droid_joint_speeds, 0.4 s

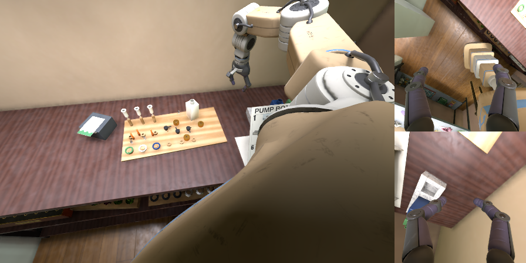R joints 97 67 -114 56 -75 0 88, 339 -680 987, -2 -22 -98, 99 -16 2, 53, tips 0 -35 146, 0 34 146. L joints 154 29 -133 97 -84 52 -131, 355 311 1280, 0 0 -100, 0 -100 0, 126, tips 0 75 146, 0 -74 147. Torso joints 608. Base. Head -48 53. Camera 65 -57 1468, 40 -44 -80, -74 -67 0

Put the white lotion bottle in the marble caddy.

[-0.04, -0.37, 0.07, -0.16, 0.03, 0.57, 0.64, 0.58, 0.000, 0.000, 0.000, 0.000, 0.000, 0.000, 0.00, 0.00, 0.00, 0.01, 0.00, 0.00, 0.01, 0.00, 0.000, 0.000, 0.000, 0.000, 0.000, 0.000, 0.000, 0.000, 0.000, -0.002, 0.00, 0.00]
